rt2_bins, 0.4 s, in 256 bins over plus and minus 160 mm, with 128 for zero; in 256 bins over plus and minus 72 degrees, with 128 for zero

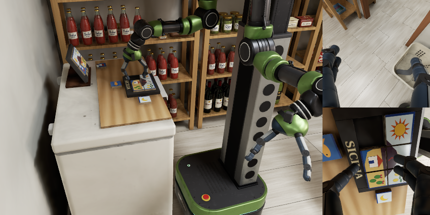R 452 -165 923, -10 1 -99, -99 8 10, 64, tips 0 -42 146, 12 40 147, -12 40 147. L 242 653 1012, 55 50 -67, 58 -81 -13, 126, tips 0 75 145, 12 -74 147, -12 -74 147. Base. Camera 684 1091 1536, -23 -81 -53, -96 28 -1

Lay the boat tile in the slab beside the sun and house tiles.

0 156 68 140 138 87 88 125 128 128 127 128 128 128 128 128 128 128 128 128 128 128 128 0 128 128 128 128 128 128 128 128 128 128 128 128
